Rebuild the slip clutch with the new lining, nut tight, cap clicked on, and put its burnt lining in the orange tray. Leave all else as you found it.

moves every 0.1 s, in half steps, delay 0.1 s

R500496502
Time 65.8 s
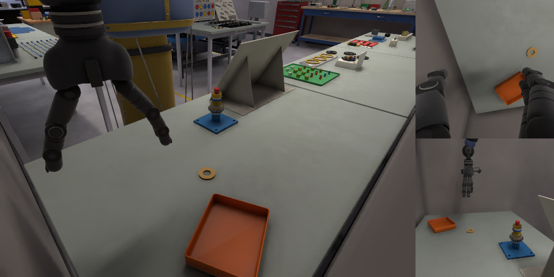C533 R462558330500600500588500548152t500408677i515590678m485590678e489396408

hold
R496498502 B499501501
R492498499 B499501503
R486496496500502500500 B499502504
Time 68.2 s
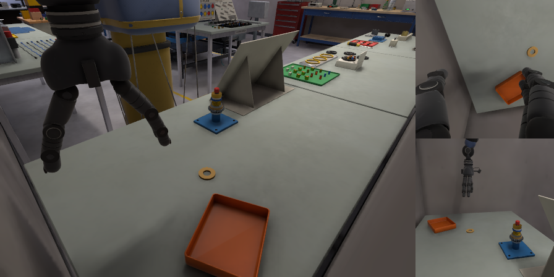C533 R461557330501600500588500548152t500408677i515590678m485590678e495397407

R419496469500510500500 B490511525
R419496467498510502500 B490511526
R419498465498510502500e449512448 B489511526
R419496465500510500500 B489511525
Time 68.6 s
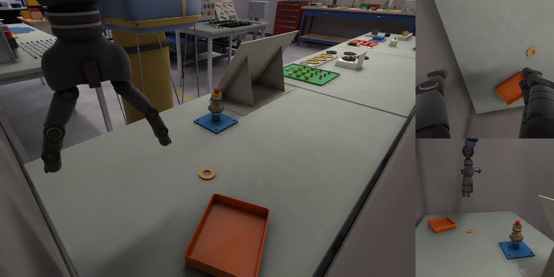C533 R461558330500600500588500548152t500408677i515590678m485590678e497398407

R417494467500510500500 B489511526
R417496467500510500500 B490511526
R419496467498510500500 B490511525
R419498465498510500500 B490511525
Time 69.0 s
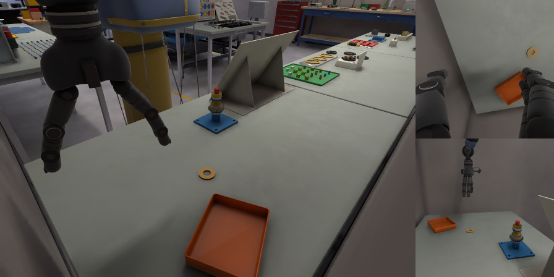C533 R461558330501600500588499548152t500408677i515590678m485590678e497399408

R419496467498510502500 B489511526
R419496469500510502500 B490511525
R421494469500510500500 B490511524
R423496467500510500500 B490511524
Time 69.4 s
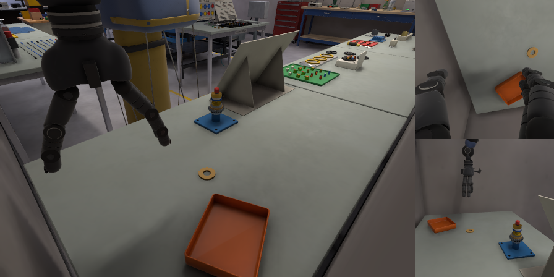C533 R461557330500600500588500548152t500408677i515590678m485590678e499401409

R425498467498510500500 B490511524
R427496470498508500500e445512454 B491510523
R429496472500508500500 B491509522
R431496472500508500500 B491509522
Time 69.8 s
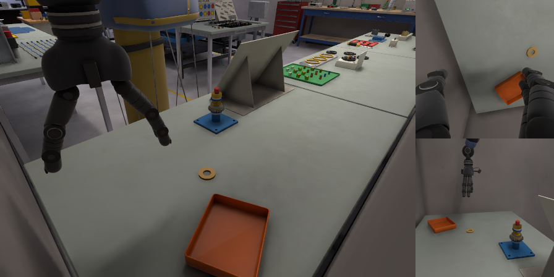C533 R461558330501600500588499548152t500408677i515590678m485590678e498402411

R433496472498508500500 B491509521
R437496473498508502500 B492509520
R440496475500508502500 B493509519
R444496478500508500500 B493508518
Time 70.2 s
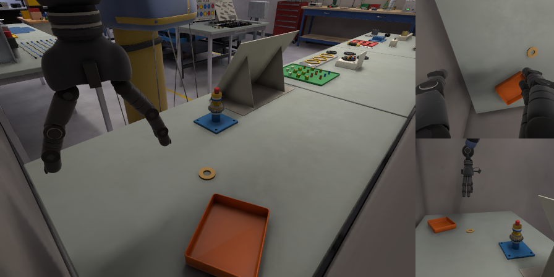C533 R461558330500600500587500548152t500408677i515590678m485590678e498403412

R444496478500508500500 B493507517
R446496480498506500500 B493507516
R452498483498506500500 B494507515
R458496483 B494506514
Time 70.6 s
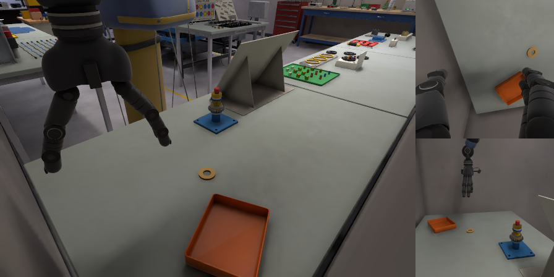C533 R461558330500600500588500548152t500408677i515590678m485590678e498404414

R462496484500504500500 B495505512
R465496486500504500500 B496505511
R467498488500506500500 B496505510
R473496491 B496504509
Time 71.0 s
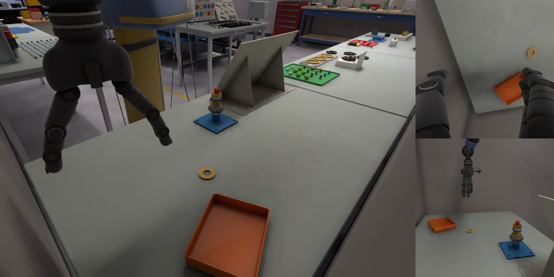C533 R462558330500600500587500549152t500408677i515590678m485590678e497405415

R477494493 B497503507
R480496496500502500500 B498502506
R484498496 B498502505
R490498497
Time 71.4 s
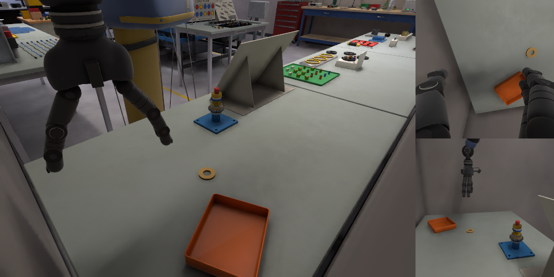C533 R462558330500600500587500548152t500408677i515590678m485590678e497406415

R494496501
hold
hold
hold
R508494521500504500500t500508500i500492500m500492500
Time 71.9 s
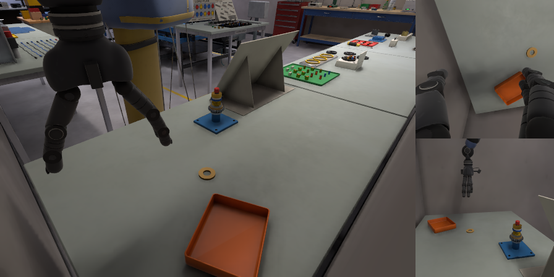C533 R462558330500600500587500549152t500408677i515590678m485590678e497406416

R515492542500508500500t500512500i500488500m500488500
R529488568498512500500t500511500i500489500m500489500
R537486587500516500500t500509499i500490499m500490499
R544486595500518500500t500507499i500489499m500489499
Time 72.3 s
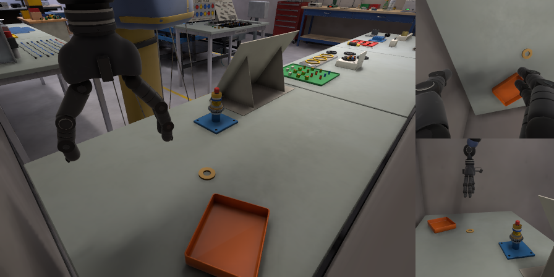C533 R465557337501600500590500544137t500419677i515579679m485579679e502403420

R542488595500518502500t500506500i500489500m500489500
R540490595502518502500t500506500i500488500m500488500
R540488593502518500500t500507500i500488500m500488500
R540488593502518500500t500508500i500488500m500488500
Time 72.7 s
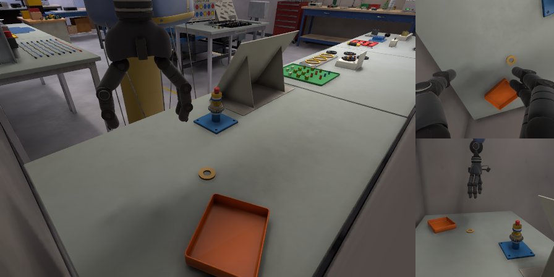C533 R474555357500600499595501532116t500427677i515566678m485566678e512395433

R542488593502518500500t500508500i500488500m500488500
R540486593502518500500t500509500i500488500m500488500e526472551
R540486595500518500500t500509500i500488500m500488500e524472553
R540488595500518500500t500510500i500488500m500488500
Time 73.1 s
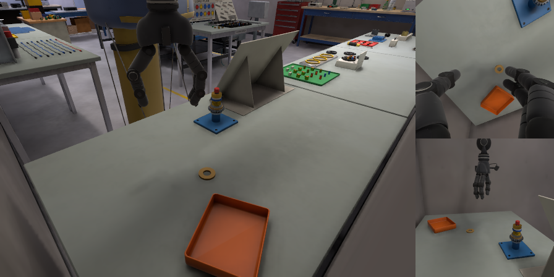C533 R482553376500600499598500519091t500437677i515551678m485551678e520388447

R542488593502518500500t500510500i500488500m500488500
R542488593502518500500t500510500i500488500m500488500
R540488593502518500500t500511500i500488500m500488500
R540488595500518500500t500512500i500488500m500488500e521480563
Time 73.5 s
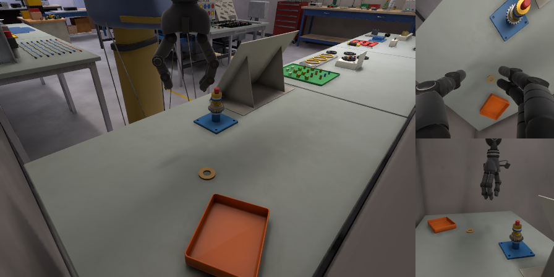C533 R491551395500600499600500505065t500449677i515537678m485537678e526382461

R540486593500518500500t500512500i500489500m500489500
R540486593502518500500t500512500i500495500m500495500
R540488595502518500500t500512500i500496500m500496500
R542492595502516500500t500512500e518486570
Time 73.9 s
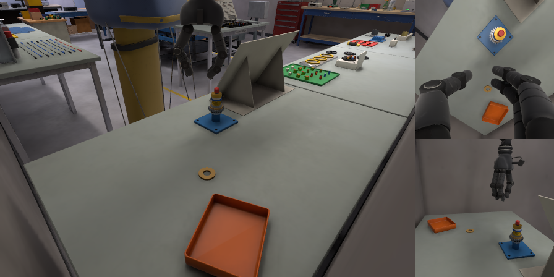C533 R500549415500600499600500492038t500464677i515524678m485524678e531376478

R540496591500516500500t500506498i500494498m500494498
R532516576500514500500t500503500i500499500m500499500
R524536557502512498500t500505499i500497499m500497499
R513542532502506498500t500511497i500493498m500493498
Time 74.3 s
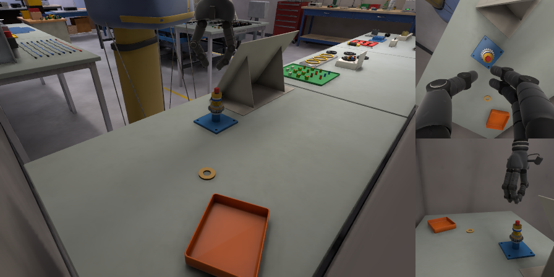C533 R508550433500600499598500480024t500474676i515520677m485520677e536375494

R503532510t500501500i500501500m500501500e527542495
R498516502i500504501m500504501e522532500
Rt500495502
hold
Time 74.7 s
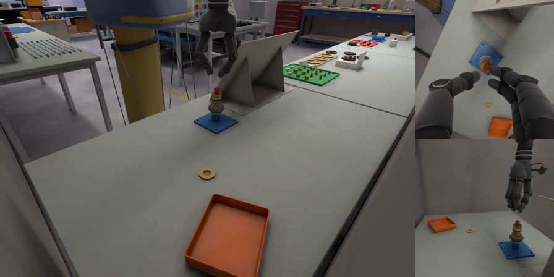C533 R510557436500600500597500477019t500478675i515520677m485520677e541382495

hold
hold
R500498502
R500498504
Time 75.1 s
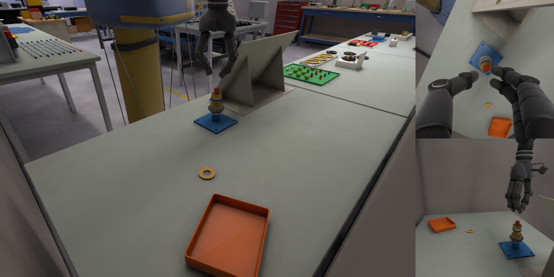C533 R510557437500600500597500478024t500476676i515522678m485522678e541382495

R499496506
hold
hold
hold
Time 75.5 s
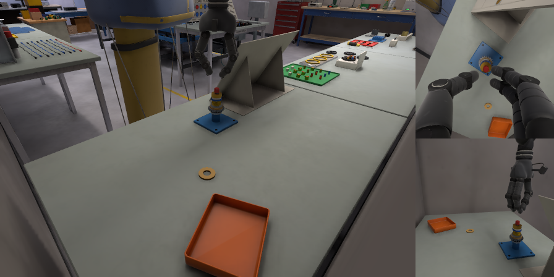C533 R510557437500600500597500478024t500476676i515522678m485522678e541382495

hold
R498514500
R496534498
R496552498e541576491
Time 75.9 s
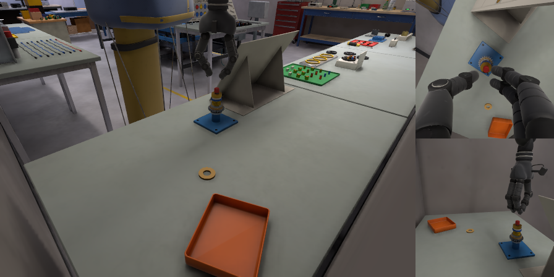C533 R510559437500600500597500478024t500476676i515522678m485522678e542383494

R500556498e548588499
R500546504
R500528502
R496512504
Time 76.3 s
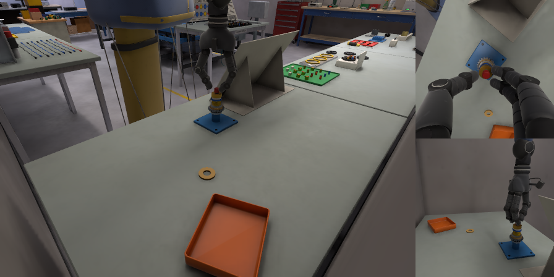C533 R510570436500600500597500478024t500476676i515522678m485522678e549397493

hold
hold
hold
Rt500503500i500496500m500496500
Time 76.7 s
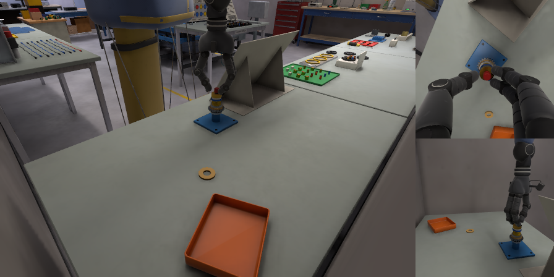C533 R510571436500600500597500478024t500476676i515522678m485522678e550399492

Rt500504500
Rt500504500i500496500m500496500
Rt500504500i500496500m500496500
Rt500504500i500496500m500496500
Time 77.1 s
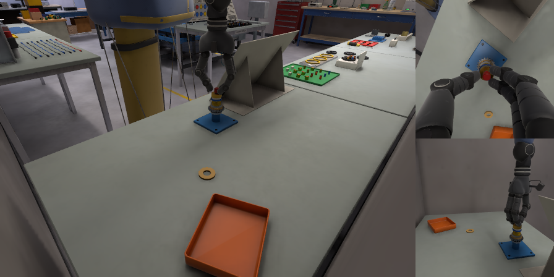C533 R510571436500600500597500478016t500480676i515519678m485519678e550399492

Rt500504500i500496500m500496500
Rt500504500i500495500m500495500
Rt500504500i500495500m500501500
Rt500499500i500495500m500501500
Rt500506498i500496498m500494498
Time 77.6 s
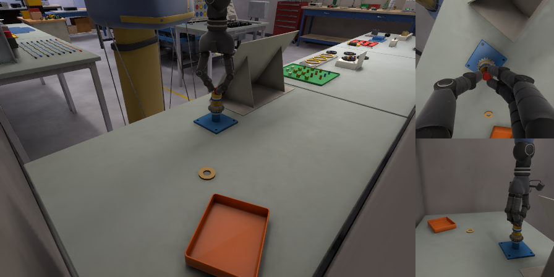C533 R510571436500600500597500478007t500485677i515514678m485516678e550399492

Rt500511495i500492496m500489496
Rt500513494i500491495m500488495
Ri500491496m500489496
Rt500512495
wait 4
R500494502
hold
hold
R498486502t500515493i500490496m500488495
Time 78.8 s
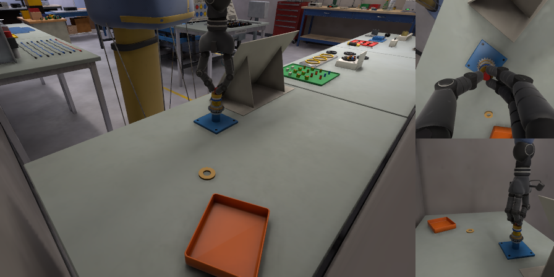C533 R510571436500600500597500478003t500486676i515511677m485513678e550399492

R498474502t500517492i500488495m500486494
R498458500t500517492
R501452490t500512495i500492497m500489496
R507462458500498500500t500511495m500490496
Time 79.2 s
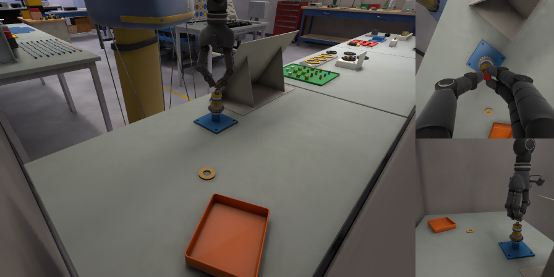C533 R510565436500600500597500478002t500487675i515511677m485513678e548395494

R511480423e482496448
R513498401500496500500e484512428
R513510399500494500500e486524424
R512530409e494544425
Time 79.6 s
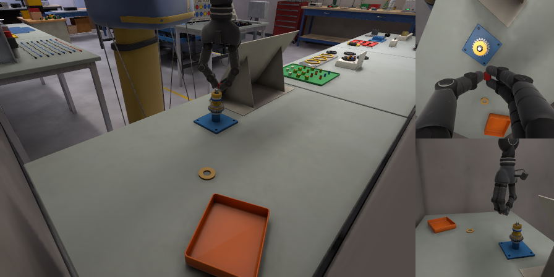C533 R512562419500600500598500480003t500487675i515511677m485514678e545393486

R510552427498496500500t500513494i500490496m500488495e500562428
R507576453t500512495i500491497m500489496
R502592478t500514494i500490496m500487495
R501602494t500516493i500488495m500486495
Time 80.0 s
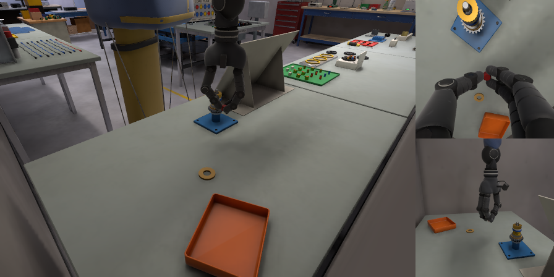C533 R514576405500600500598500482003t500487675i515511677m485514678e544403472

R498600502t500516492i500487494m500485494
R498584504t500516492
R498562504e514576485
R499540506e519564506
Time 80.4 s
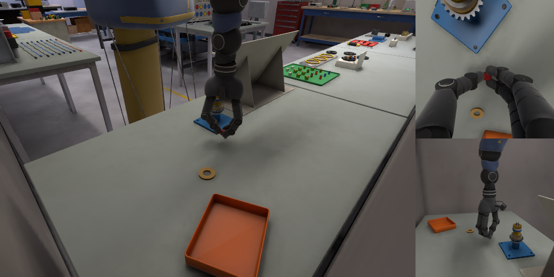C533 R514595404500600500598500482002t500488675i515511677m485513678e547421465

R499526506t500514494i500489496m500487495e517556510
R500512504t500510496i500492497m500490496e509534505
hold
Rt500511495
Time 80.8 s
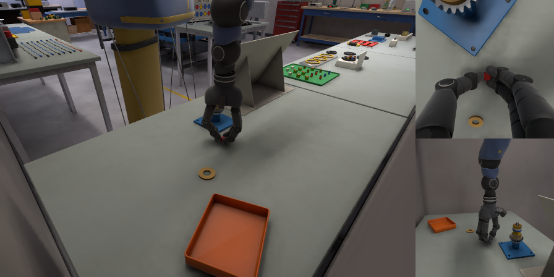C533 R515601404500600500598500482003t500487676i515511677m485514678e551431467

hold
Rt500492499i500506499m500499500
Rt500494498m500499500
Rt500493498i500506499m500499500
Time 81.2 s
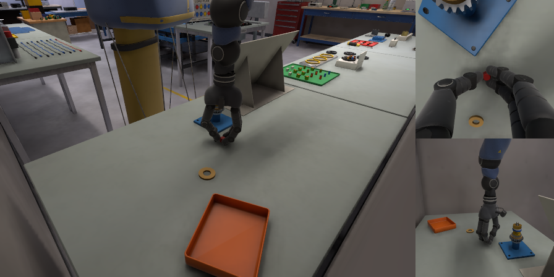C533 R514601404500600500598500482006t500484675i515513676m485513678e551431467

Rt500491499i500506499m500501500
Rt500493501i500506499m500501500
Rt500496502i500509501
Rt500499502i500511502
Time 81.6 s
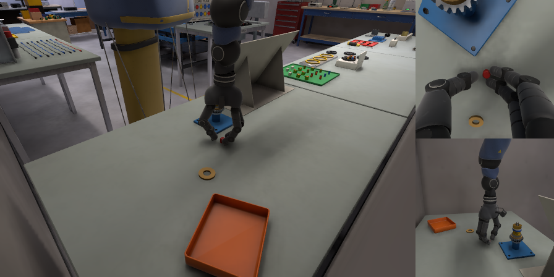C533 R515601404500600500598500482019t500475674i515520675m485513678e551431467

Rt500500502i500512502
Ri500511501
Ri500508501
hold
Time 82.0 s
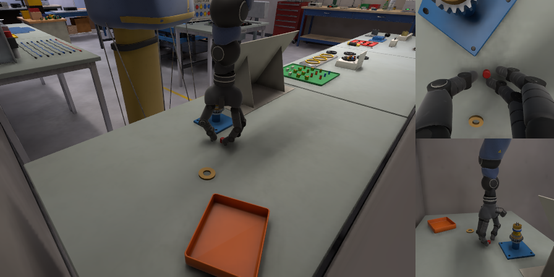C533 R514601404500600500598500482027t500474677i515534677m485514678e551431467

hold
Rt500496500i500493500m500515500
Ri500492500
Rt500496500
hold
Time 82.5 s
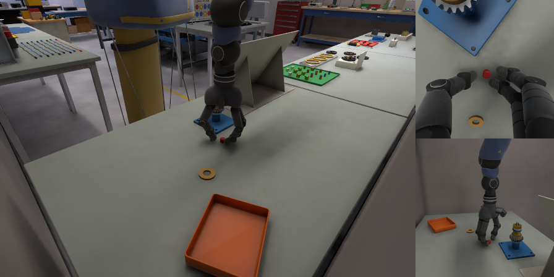C533 R514601404500600500598500482033t500472677i515531678m485523678e551431467

hold
hold
R498472502
R500446502
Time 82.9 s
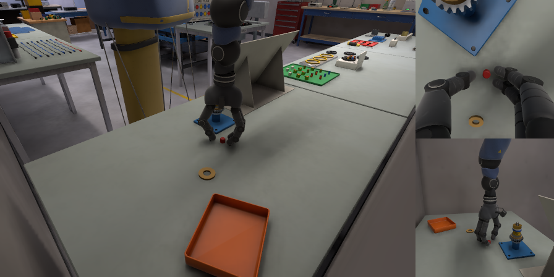C533 R514600404500600500598500482036t500470677i515528678m485528678e551431467

R500416504
R499398508
R499386512502502500500
R498388520502504500500
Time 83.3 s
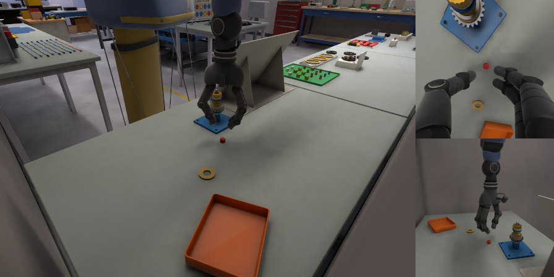C533 R514582405501600499598499482036t500470677i515528678m485528678e550418472

R494398538500508502500
R491412559500514502500
R490440585502520500500e495442560
R486470603502524500500e502462559
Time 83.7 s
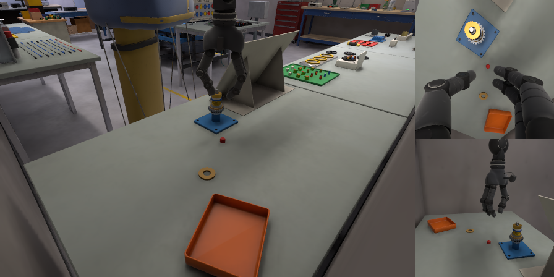C533 R513563414500600499597499475036t500470677i515528678m485529678e548401484

R486494607502524500500e511486560
R487512599502522502500e516504552
R490542567502516502500
R494568532
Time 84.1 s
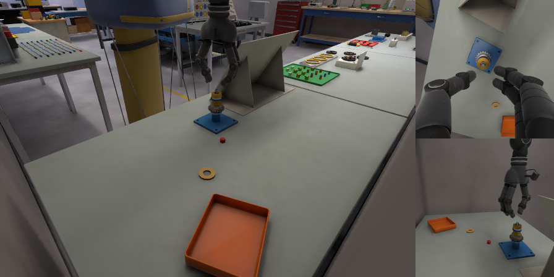C533 R511563434500600499591500459036t500470677i515528678m485529678e549395497

R497566508
R498546504
R500520504
hold
